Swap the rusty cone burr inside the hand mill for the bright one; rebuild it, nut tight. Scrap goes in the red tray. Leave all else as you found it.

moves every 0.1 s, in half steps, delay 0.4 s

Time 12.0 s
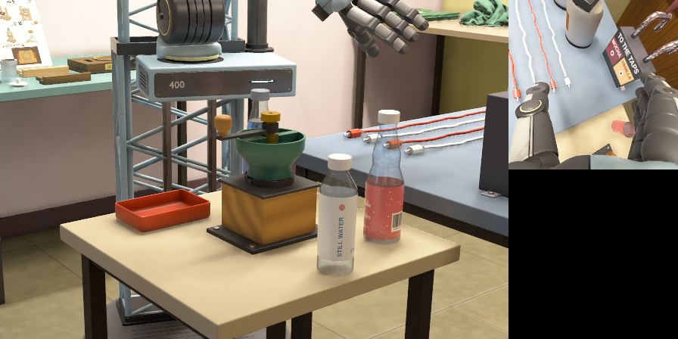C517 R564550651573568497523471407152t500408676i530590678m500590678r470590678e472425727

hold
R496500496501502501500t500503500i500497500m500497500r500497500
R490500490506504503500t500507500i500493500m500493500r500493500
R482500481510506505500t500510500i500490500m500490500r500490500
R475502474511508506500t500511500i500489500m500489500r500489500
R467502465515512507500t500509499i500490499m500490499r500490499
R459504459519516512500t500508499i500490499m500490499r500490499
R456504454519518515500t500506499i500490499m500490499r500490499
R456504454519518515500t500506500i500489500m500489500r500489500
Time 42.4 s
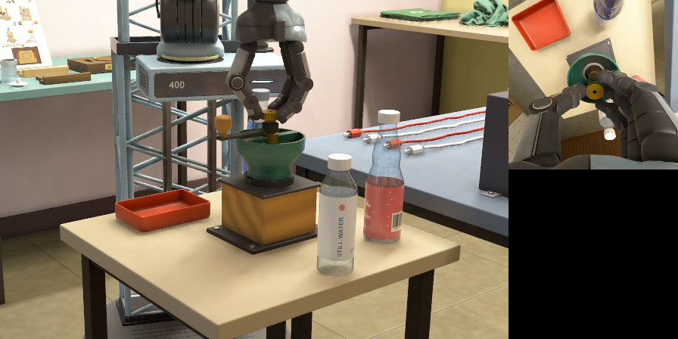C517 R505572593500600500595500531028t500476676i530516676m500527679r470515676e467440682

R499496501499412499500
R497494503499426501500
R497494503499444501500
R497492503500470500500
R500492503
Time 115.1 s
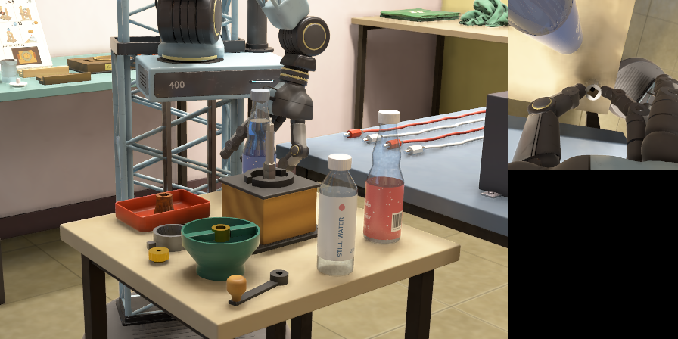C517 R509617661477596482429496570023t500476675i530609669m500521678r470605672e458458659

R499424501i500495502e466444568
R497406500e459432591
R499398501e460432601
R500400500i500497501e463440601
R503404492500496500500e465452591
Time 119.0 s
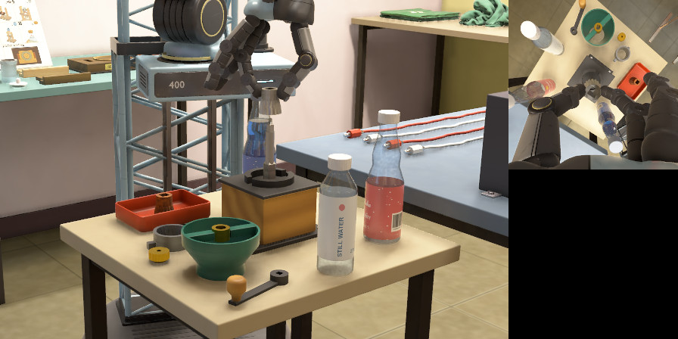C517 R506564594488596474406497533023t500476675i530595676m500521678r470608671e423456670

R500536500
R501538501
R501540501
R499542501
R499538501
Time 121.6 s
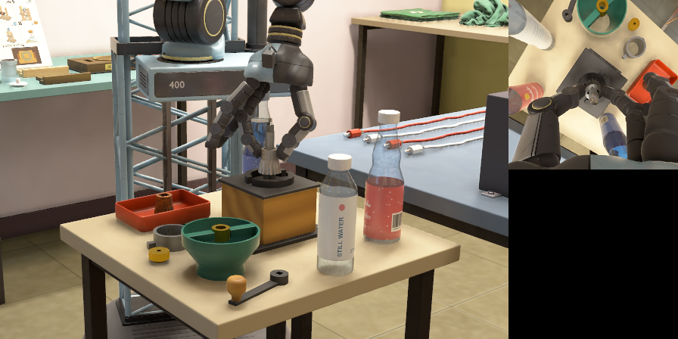C517 R506590594487595473406496533022t500476675i530595676m500521678r470608671e426466659

R499510501
R499510501
R499508501
hold
hold
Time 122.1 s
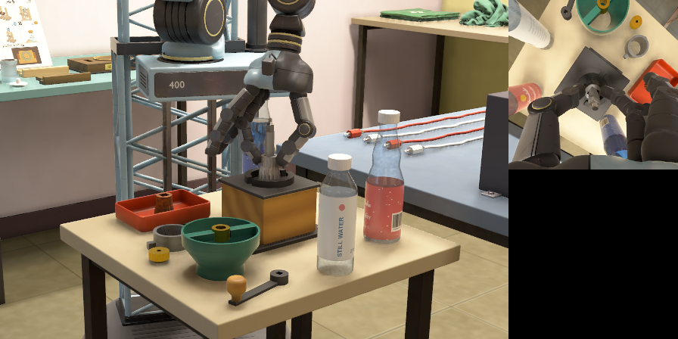C517 R506593594487595473406496533022t500476675i530595676m500521678r470608671e426467657

Rt500509497m500485495
R499502501t500499500m500499500
Rm500501500
hold
Rt500500499m500501500
Rt500499500m500501500
Rt500496500i500502499m500505500r500501499
Rt500492500i500515492m500508500r500508494
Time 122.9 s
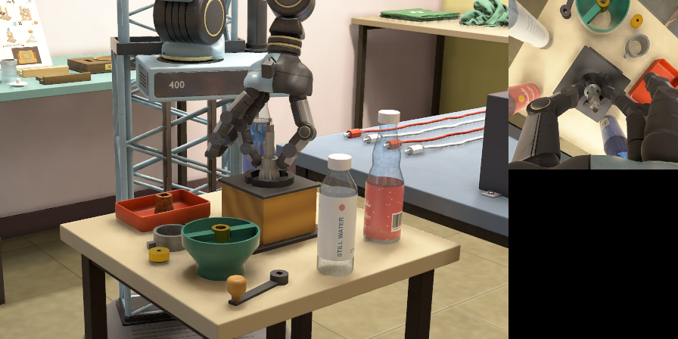C517 R506594594487595473406496533026t500473676i530595676m500523678r470608671e426468657

Rt500492500i500517491m500507500r500511492
Rt500496500i500517490r500511492
Ri500515489r500507495
Rt500501500i500513490r500509492
R500496500t500498500i500510492m500503500r500505495
R500480500t500495500m500506500r500507494e493496507
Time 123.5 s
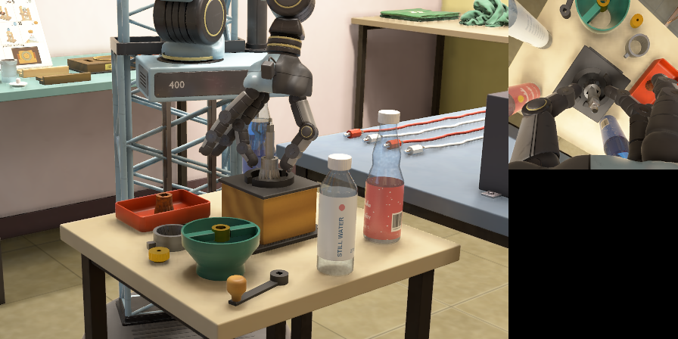C517 R506594594487595473406496533041t500466675i530609669m500530678r470613667e426468657

R497464497t500491500m500509500
R485468478504496499500t500489500m500511500
R469482455508490500500t500488500i500501499m500512500
R444502432514482500500t500487500m500512500
R424514426517476500500t500487500m500512500
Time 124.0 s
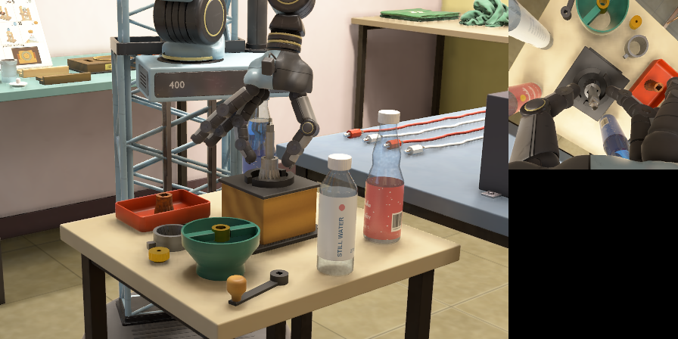C517 R506592594487595473406496533048t500463676i530623658m500535678r470623658e426468657

R408528435518472499500t500487500m500512500
R399536452517472498500t500489500m500510500e422568491
R395544473517472498500m500507500
R397550490517472498500
R415554500516474496500
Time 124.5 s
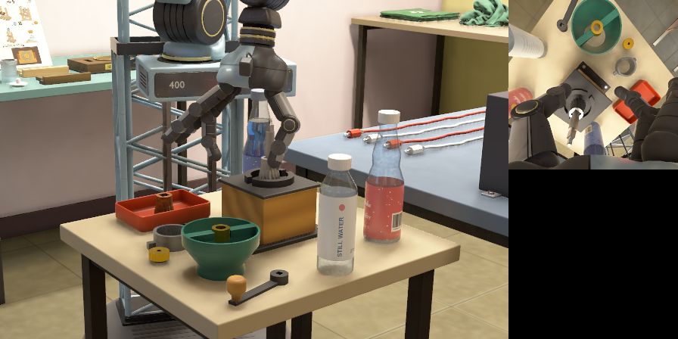C517 R493590580490598482402493518081t500447676i530624657m500551678r470625657e416474656

R435552507513478496500
R462548506507486499500
R482538504503494500500
R496520501501498501500
R499506501
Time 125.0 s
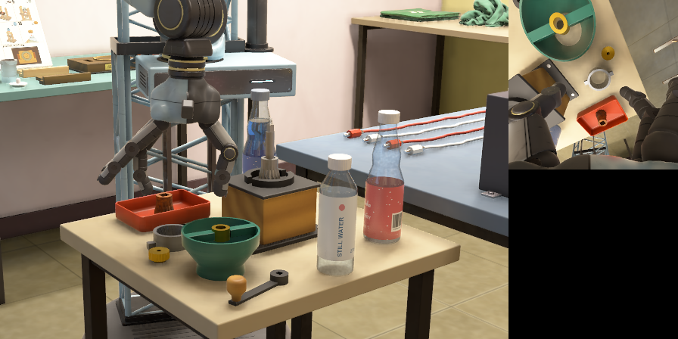C517 R469603576496600497400496492098t500438676i530625657m500560678r470625657e397491656

hold
hold
hold
hold
hold
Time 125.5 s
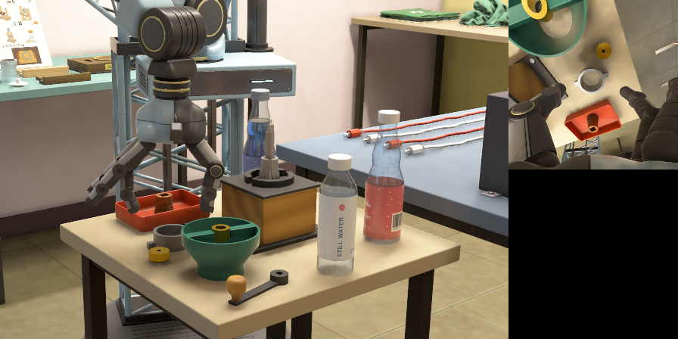C517 R465609577497600499401497487098t500438676i530625657m500560678r470625657e393496655

R500514500t500506500m500497500
R501528499500502500500t500509500m500493500
R503538500500504500500t500512500m500490500
R503538500500504500500t500509500m500489500
R503532500t500506500m500488500
R501524499499502499500t500506500m500488500
Rt500509500m500488500
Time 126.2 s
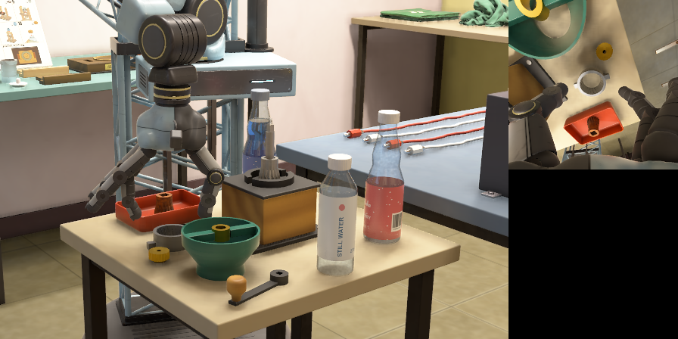C517 R465613577497600499401497489089t500444676i530625657m500556678r470625657e393498654

Rt500511500m500495500
Rt500505500m500495500
Rt500501500m500501500
Rt500505499i500497502m500488497r500498501
Rt500513497i500494505m500477494r500495504
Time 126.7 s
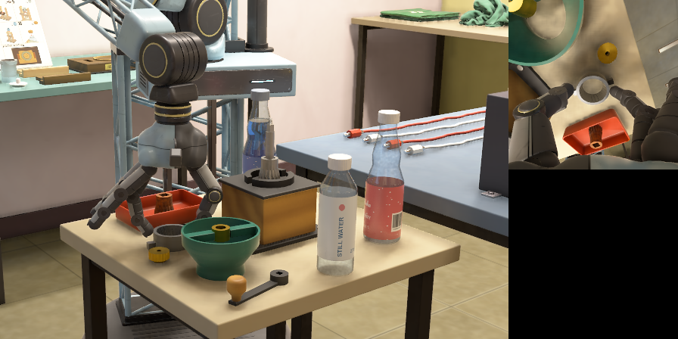C517 R465619577497600499400497490062t500454676i530625657m500539678r470625657e394501652

Rt500520495i500493506m500468490r500492506
Rt500516497i500492506m500477494r500492506
Rt500512498i500492506m500484496r500492506
Ri500492506m500487497r500492506
R501508501501500501500t500504500i500492505m500491498r500492505
Rt500501501i500492505m500495499r500492505
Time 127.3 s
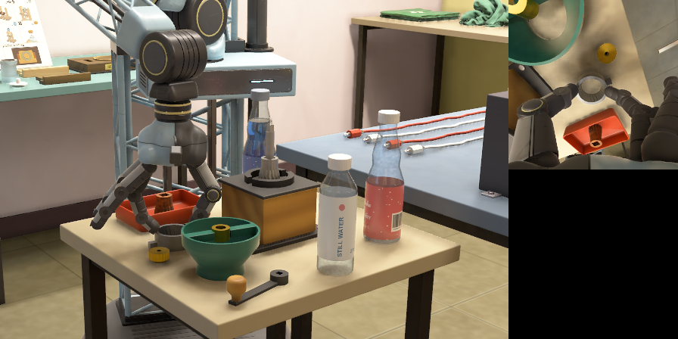C517 R466618577497600499401497490041t500464674i530619661m500528676r470619662e394501653

Rt500498501i500492505m500499500r500492505
Rt500497501i500494504m500501500r500493504
Rt500496501i500498501m500502500r500498501
R499510501t500495502i500504498r500504498
Ri500508495m500503501r500508495
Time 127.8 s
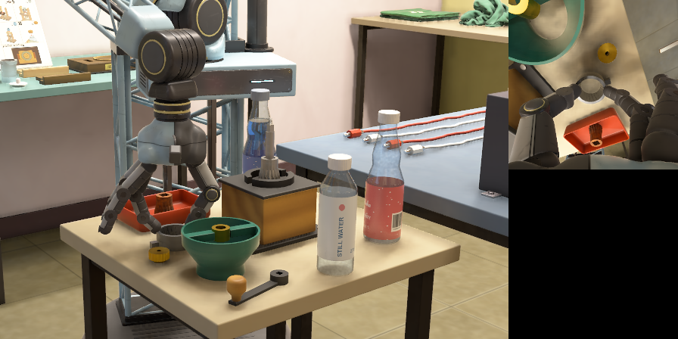C517 R466618577498600499400498490039t500466674i530607670m500528677r470607670e393501653

Rt500495502i500510494r500510494
Ri500509494m500502501r500509494
Rt500495501i500507495m500502500r500508495
Rt500495502i500512490m500505501r500512490
Ri500510492
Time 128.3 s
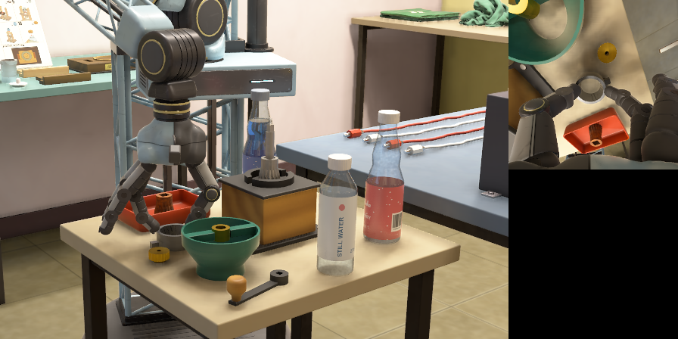C517 R466618577498600499400498490042t500466674i530608669m500531677r470608669e393501653

Rt500494502r500507494
Rt500493503m500501500
R500500500500500500500
Rt500492503
Rt500493502
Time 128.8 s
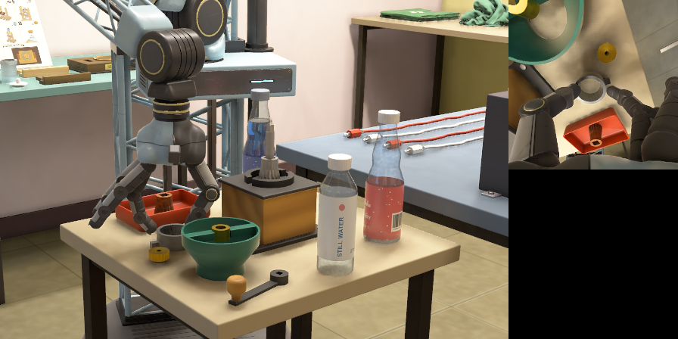C517 R465618577498600499400498490047t500465674i530623658m500535678r470623658e393501653

hold
hold
hold
hold
Rt500498500
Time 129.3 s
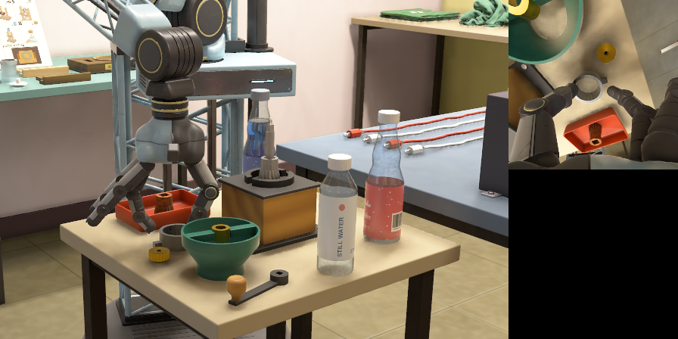C517 R465617577499600499400499490052t500461677i530625657m500536678r470625657e392501653

Rt500499500
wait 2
R500498500t500496500m500504500
R503492500t500492500m500508500
R506492503t500487499m500511500
R510492505500500503500t500489499m500512500
R511494506t500490500m500512500
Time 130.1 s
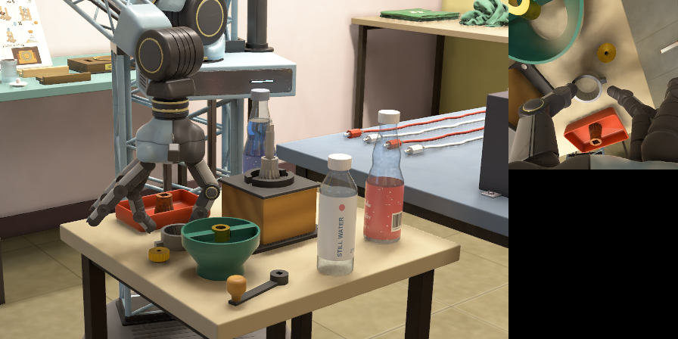C517 R465617577499600499400499490053t500459677i530625657m500536678r470625657e392501653

R513496505500500503500t500491500m500512500
R510496505500500503500t500493500
R507496504
R504498502501500501500
hold
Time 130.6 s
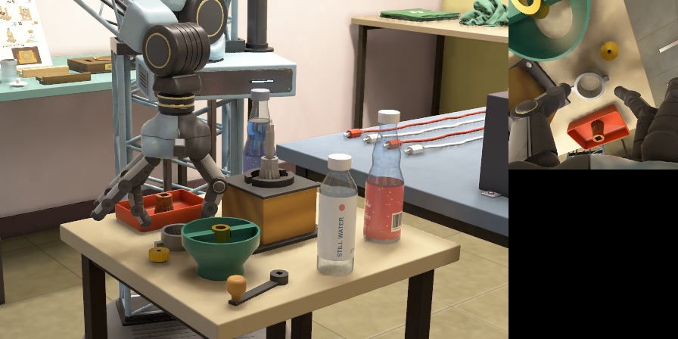C517 R467616578498600499400497491082t500446676i530625657m500551678r470625657e394499653

hold
hold
hold
R500514500499498499500t500504500m500497500
R501528501t500507500m500494500
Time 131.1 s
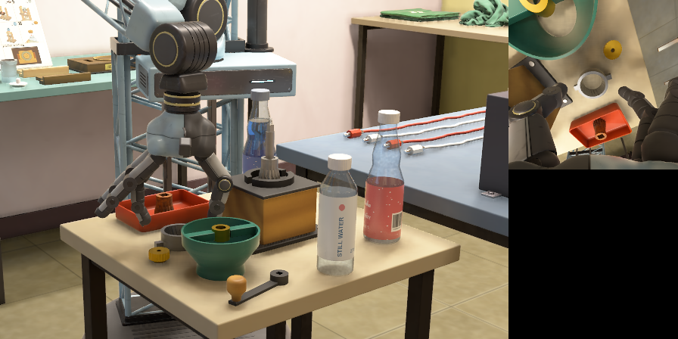C517 R469615578496600500401496490093t500441676i530625657m500557678r470625657e396498652

R499532501t500511500m500490500
R500524500500498500500t500511500m500489500
R500512500t500511500m500488500
Rt500511500m500488500
Rt500502500m500496500r500499501
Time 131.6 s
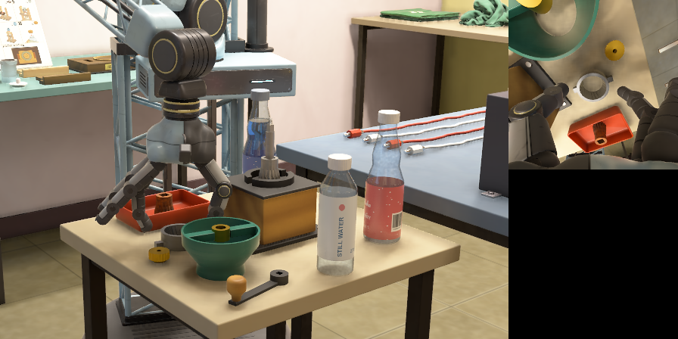C517 R469619578497600499401497490086t500445676i530625657m500554678r470625657e395500652

Rt500509498i500495504m500487497r500495504
Rt500516497i500493506m500477494r500493506
Rt500521495i500493506m500470491r500493506
Ri500492506m500472492r500492506
Rt500521495i500492506m500470491r500492506
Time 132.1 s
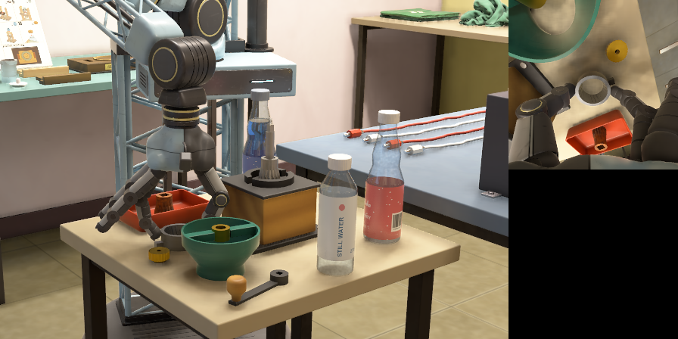C517 R469621578497600499401497489061t500456676i530625657m500541678r470625657e395501651

Ri500492506r500492506
Ri500492505r500492505
Ri500492505r500492505
Ri500492505r500492505
R501496501i500492505r500492505
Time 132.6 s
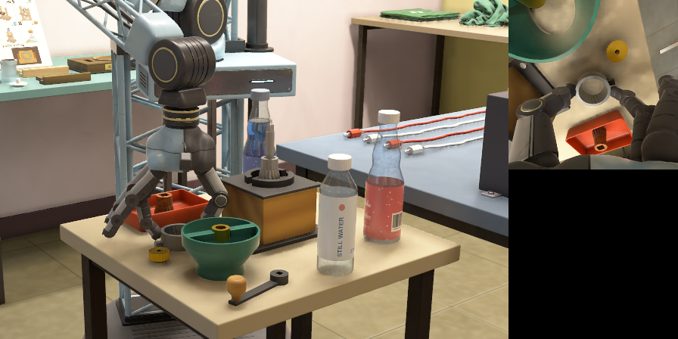C517 R469621578497600499401497489057t500459675i530613666m500539678r470613666e395502651

R501486501
R500472500
R501452501
R506430503500498500500
R511410506500494500500
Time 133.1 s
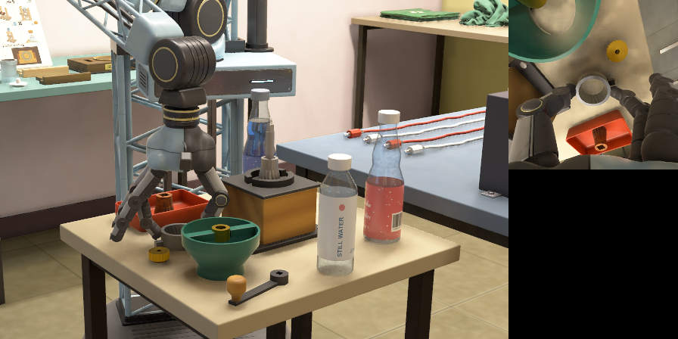C517 R469621578497600499401497489057t500459675i530602673m500539678r470602674e395501651

R518400508500492500500
R525398512500492500500
R536400515501492499500e514458517
R546402520503492500500e518462513
R552408520501494501500
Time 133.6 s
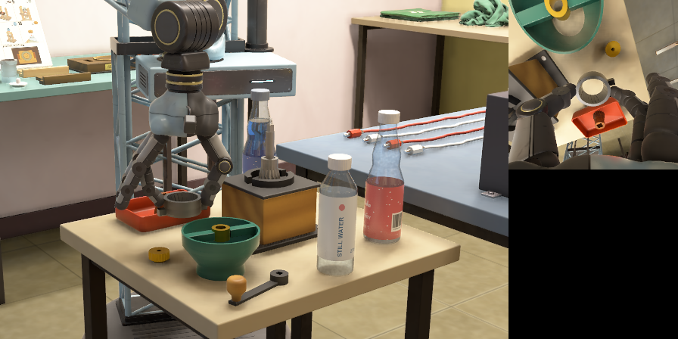C517 R470604579497600498401497486057t500459675i530599675m500539678r470599675e396493655

R559414524500494500500
R567418527501492499500
R571426529503492500500
R577436529501492501500
R577454532500494500500
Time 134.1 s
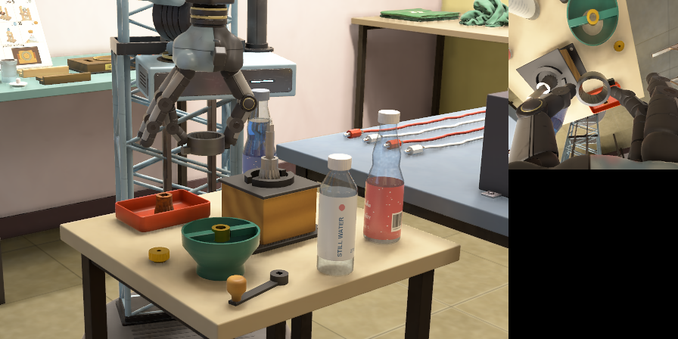C517 R481579583497600498402496480057t500459675i530599675m500539678r470599675e400481660

R569474529500494500500
R550504521
R535528514501498499500
R517550506
R507562502
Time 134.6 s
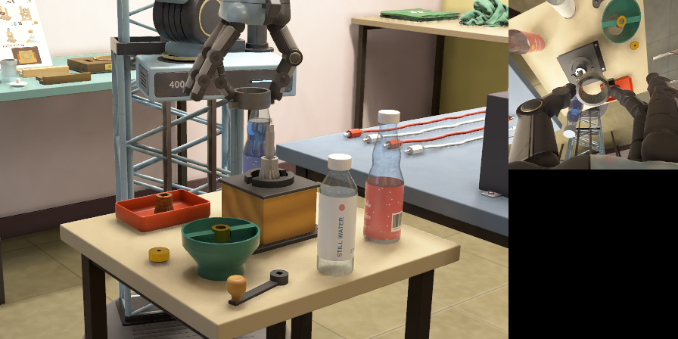C517 R500563591497600498404496474057t500459675i530599675m500539678r470599675e410473661

R501570501
R500570500
R499568499
R500564500
R500552500
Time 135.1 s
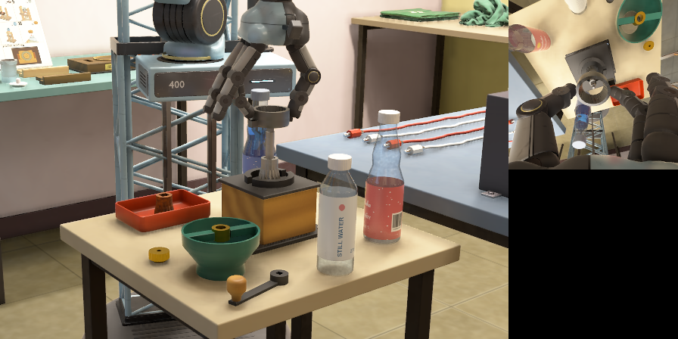C517 R507574594497600499404497472057t500459675i530599675m500539678r470599675e415475656

R500536500
R499518501
hold
hold
hold
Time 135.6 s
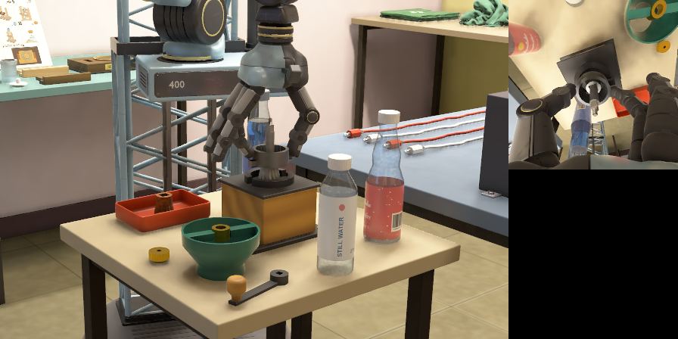C517 R507590593497600499404497472057t500459675i530599675m500539678r470599675e415482651

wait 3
R500498500497498500500
R500500500
R500504500
R500508500
R500508500
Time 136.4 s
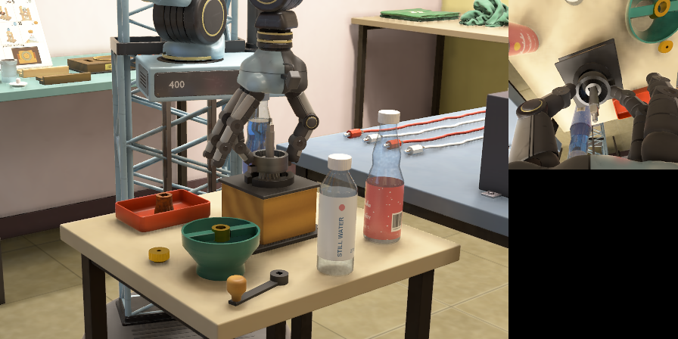C517 R507592594497600499404497472057t500459675i530599675m500539678r470599675e415483650

R500508500
R499508499
R499510499
R499508501
R501510501
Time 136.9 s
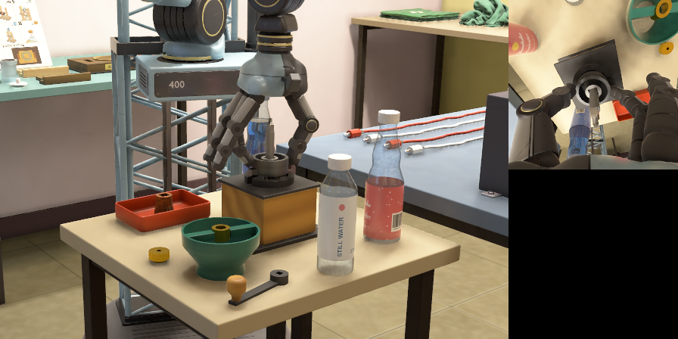C517 R507593593497600498404497471057t500459675i530599675m500539678r470599675e415484650

R501510501
R500508500499500499500
R500506500
R500498500500500500500
hold
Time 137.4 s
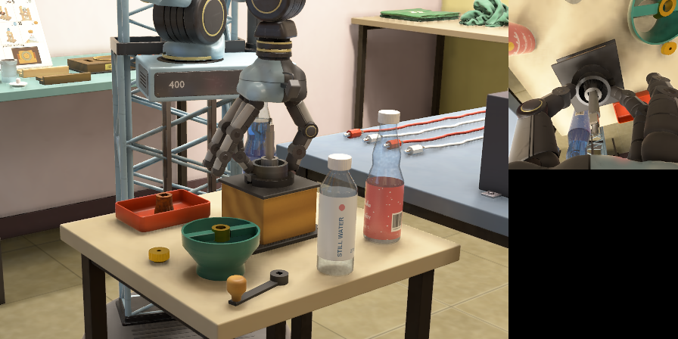C517 R506596593497600498404497471057t500459675i530599675m500539678r470599675e415485649

hold
hold
hold
hold
Rt500512498m500483497
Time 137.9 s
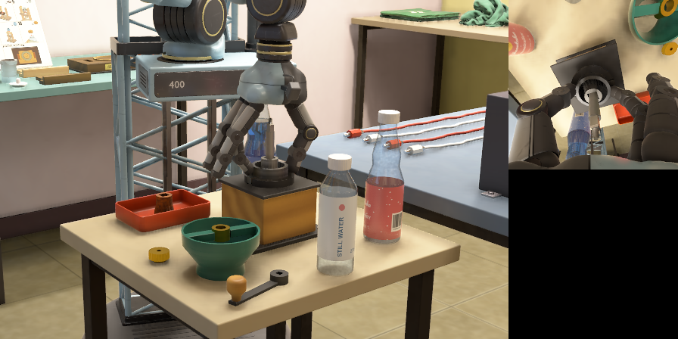C517 R506597593497600497404496471057t500459675i530599675m500538677r470599675e415485649

Rt500501500m500498500
Rt500499500m500501500
hold
Rt500499500
Rt500499500m500500499
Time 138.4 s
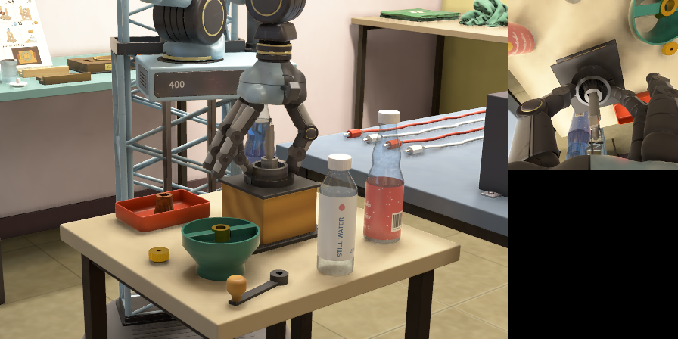C517 R506597593497600497404497471057t500458675i530599675m500539678r470599675e415485649

Rt500496500m500504500
Rt500492500i500512493m500508500r500512492
Rt500492500i500515491r500519488
Rt500495500i500514491m500504500r500519487
Rt500499500i500510492r500514490
Ri500506495
R500498500t500499500i500507494m500502500r500508493
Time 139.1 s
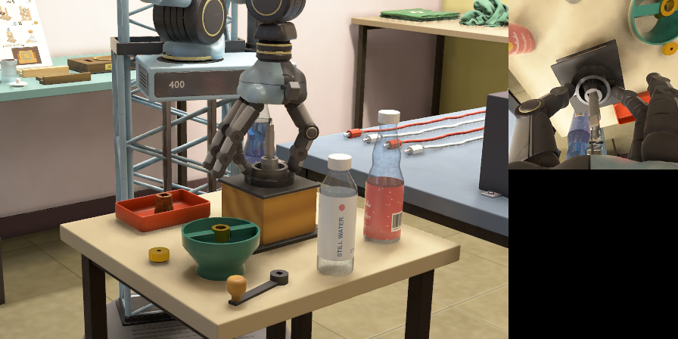C517 R506597593497600497404497471067t500454676i530601674m500544678r470601674e415485649

R500486500t500495500i500506495m500506500r500505496
R500476500t500491500m500509500r500504496
R497472494497500500500t500489500i500506495m500511500
R493476487t500488500m500511500
R486482477494502500500t500488500m500512500
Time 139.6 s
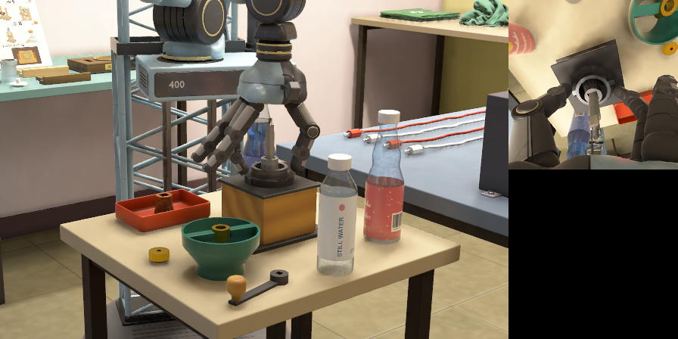C517 R506596593497600497404497471075t500449676i530614666m500548678r470620661e415485649

R484488468490504498500t500487500i500505496m500512500
R480494458486506497500t500487500i500505496m500512500
R474498450483506497500t500487500i500505496m500512500
R469502444480506497500t500490500i500505495m500511500
R469504441480508497500t500491501m500511500
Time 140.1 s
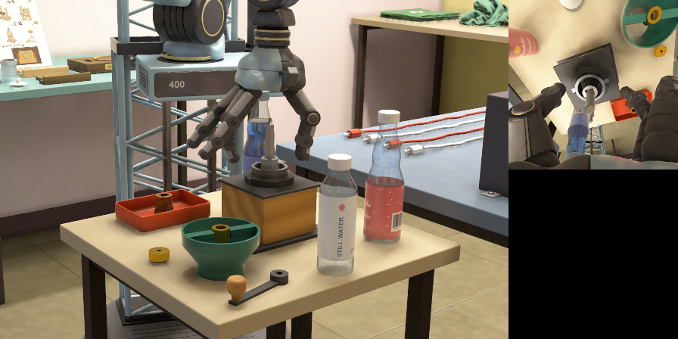C517 R505591591497600495404496472103t500436676i530617664m500562678r470624657e414482651

R471506440479508495500t500488500i500504496m500511500
R469508438479508495500t500492501m500509500
R469512441478508494500t500493500i500505496m500505500
R470514443478508494500t500496499i500505496
R472516444479508495500t500497499
